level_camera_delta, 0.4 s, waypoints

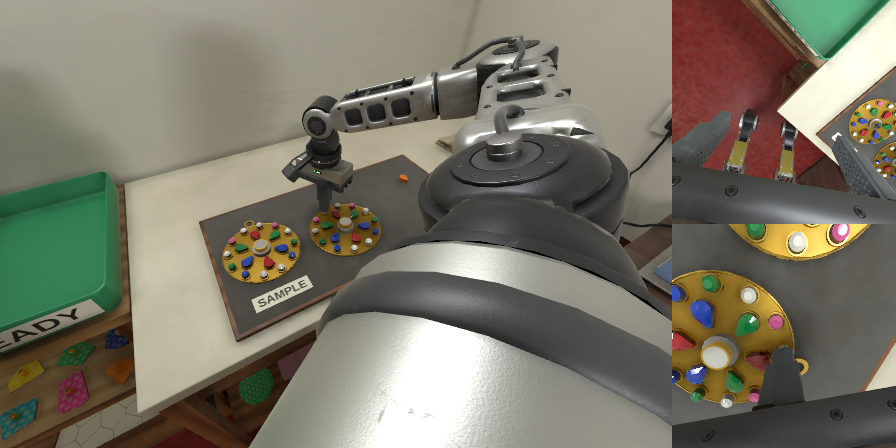R -26 433 497, -2 100 1, -86 -2 51, 0. L -359 160 142, 0 100 0, 50 0 87, 110. Base. Head -60 45. Camera 1251, 0 71 71, 100 0 0

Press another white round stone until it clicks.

R504514498498500498500 L499502503500500500500 B500500500 E500500
